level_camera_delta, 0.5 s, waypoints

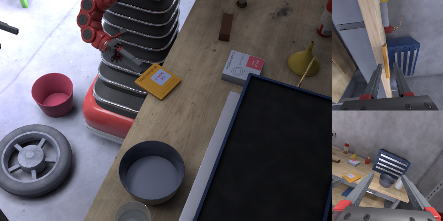R -443 1022 913, 93 9 -35, -30 -32 -90, 80. L -89 1371 1089, 76 0 -65, -2 -100 -2, 31. Camera 1383, 1 84 55, 100 -1 0

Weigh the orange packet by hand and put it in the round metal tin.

R500499500500500500500 L501503501498499502500
